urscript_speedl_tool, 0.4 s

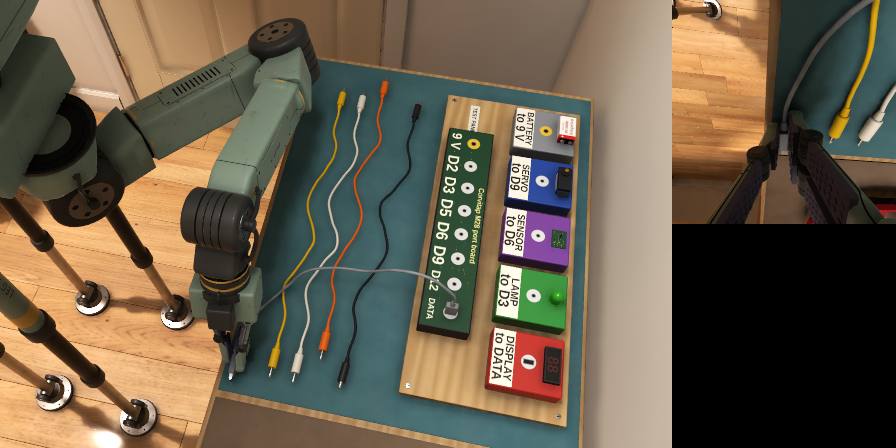R -153 910 297, -3 94 -35, 100 0 -10, 8. Base. Camera 1786, -1 88 48, 100 1 0

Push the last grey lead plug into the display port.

speedl(in_tool([-0.039, 0.015, -0.103, -0.08, -0.05, -0.35]), a=5)
rq_move(255)
set_base([0.000, 0.000, 0.000])
